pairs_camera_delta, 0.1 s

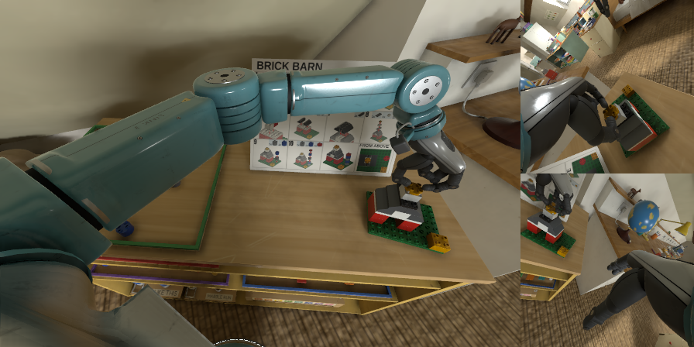R 455 183 182, 0 66 76, 53 -64 56, 96, tips 15 -12 123, 21 106 124, 4 106 125. L 325 29 421, -1 66 75, -95 -25 20, 13, tips 17 -27 107, 18 -65 107, 6 -45 63. Base. Head 32 49. Camera 456, 0 -66 -76

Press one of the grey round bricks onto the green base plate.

R: position x=+0 y=+0 z=+0 | L: position x=+0 y=-9 z=-10 rotation rx=+0.0 ry=+0.4 rz=-0.3 grip=+3 thumb thumb_x=+0 thumb_y=+2 thumb_z=+0 index index_x=-1 index_y=-3 index_z=+0 middle middle_x=+0 middle_y=+2 middle_z=+7 | base forward=+0 left=+0 turn_left=+0.0
